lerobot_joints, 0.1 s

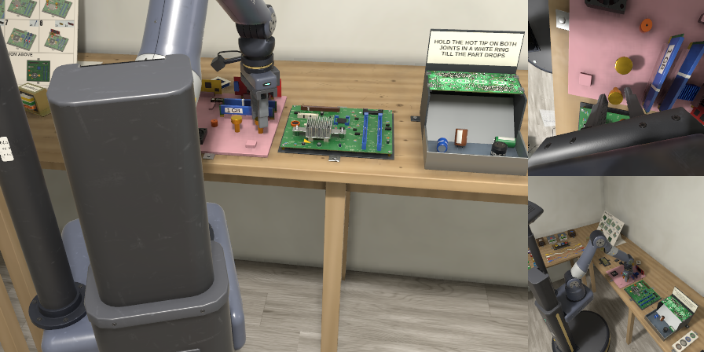R joints 30 41 90 0 49 -130, 452 -225 845, 0 0 -100, 98 17 0, 33. Torso joints 463. Base. Camera -712 -55 1469, 82 -12 -55, -17 -98 -3
{"j1.pos": 29.9, "j2.pos": 41.2, "j3.pos": 89.8, "j4.pos": 0.0, "j5.pos": 49.0, "j6.pos": -130.0, "grip.pos": 30, "t1.pos": 463.2, "forward.pos": 0.0, "left.pos": 0.0, "turn_left.pos": 0.0}

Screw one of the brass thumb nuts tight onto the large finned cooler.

{"j1.pos": 30.0, "j2.pos": 41.1, "j3.pos": 89.9, "j4.pos": 0.0, "j5.pos": 49.1, "j6.pos": -130.0, "grip.pos": 12, "t1.pos": 463.2, "forward.pos": 0.1, "left.pos": 0.0, "turn_left.pos": 0.0}
